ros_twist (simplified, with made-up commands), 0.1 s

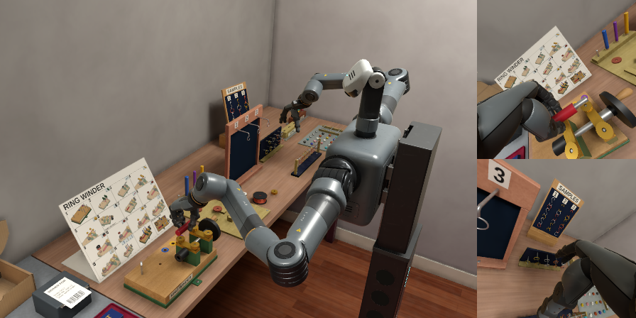R 501 -500 215, 1 1 -100, 86 -50 1, 96, tips 17 -11 122, 29 104 124, 6 105 125, -13 40 67. L 489 337 170, 0 -1 -100, -100 2 0, 14, tips 16 -30 123, 25 -61 125, 6 -61 124, -13 -42 56. Base. Camera -242 1338 1069, 42 -78 -47, -87 -50 4

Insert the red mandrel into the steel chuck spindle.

right_twist: {linear: {x: 0.000, y: 0.000, z: 0.000}, angular: {x: 0.00, y: 0.00, z: 0.00}}
right_gripper: {position: 0.096}
right_thumb: {thumb_x: 0.000, thumb_y: 0.000, thumb_z: 0.000}
right_index: {index_x: 0.000, index_y: 0.000, index_z: 0.000}
right_middle: {middle_x: 0.000, middle_y: 0.000, middle_z: 0.000}
right_ring: {ring_x: 0.000, ring_y: 0.000, ring_z: 0.000}
left_twist: {linear: {x: -0.030, y: 0.238, z: -0.009}, angular: {x: 0.00, y: 0.00, z: 0.00}}
left_gripper: {position: 0.001}
left_thumb: {thumb_x: 0.000, thumb_y: 0.000, thumb_z: 0.000}
left_index: {index_x: 0.000, index_y: 0.000, index_z: 0.000}
left_middle: {middle_x: 0.000, middle_y: 0.000, middle_z: 0.000}
left_ring: {ring_x: 0.000, ring_y: 0.000, ring_z: 0.000}
cmd_vel: {linear: {x: 0.000, y: 0.000}, angular: {z: 0.00}}
